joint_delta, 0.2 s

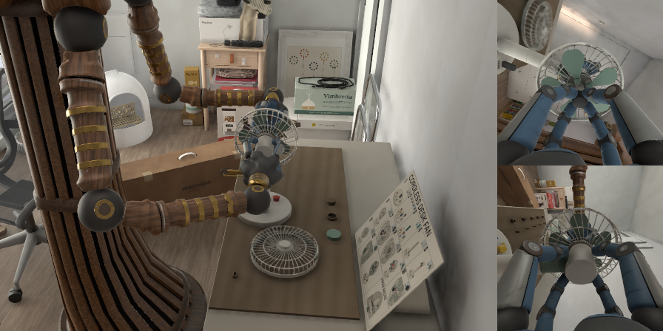R joints 80 36 -111 97 126 -59 -50, 525 -10 1057, 1 100 -1, 73 0 69, 69, tips 0 -43 179, 43 0 179, 0 45 178, -45 0 179. L joints 93 18 -90 91 109 -93 160, 527 137 1057, -1 -100 1, 94 -1 35, 23, tips 0 20 179, 20 0 178, -1 -23 179, -23 -1 179. Torso joints 534. Base. Camera 623 -1470 1886, -9 85 -52, 99 10 0

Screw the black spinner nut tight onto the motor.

R500500500500500500500492t500505500i494500500m500497500r504500500 L500500500500500500500485t498483490i477501486m499527485r528499483 B500500500
